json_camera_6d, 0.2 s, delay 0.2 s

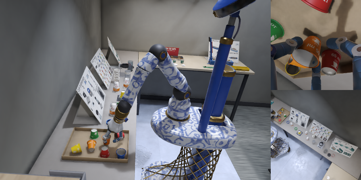R -151 287 1187, -37 80 47, 35 59 -73, 49, tips 0 -34 146, 25 15 145, -29 18 146. Base. Camera 877, 7 -88 -46
{"arm": {"position": [-0.151, 0.287, 1.187], "rotation": [0.860, 0.111, 0.498, 0.347, 0.590, -0.729], "gripper": 0.049, "thumb": [0.000, -0.034, 0.146], "index": [0.025, 0.015, 0.145], "middle": [-0.029, 0.018, 0.146]}, "base": [0.000, 0.000, 0.000]}

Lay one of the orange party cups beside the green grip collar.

{"arm": {"position": [-0.136, 0.225, 1.208], "rotation": [0.948, 0.111, 0.299, 0.187, 0.566, -0.803], "gripper": 0.045, "thumb": [0.000, -0.032, 0.146], "index": [0.026, 0.015, 0.145], "middle": [-0.027, 0.015, 0.146]}, "base": [0.000, 0.000, 0.000]}
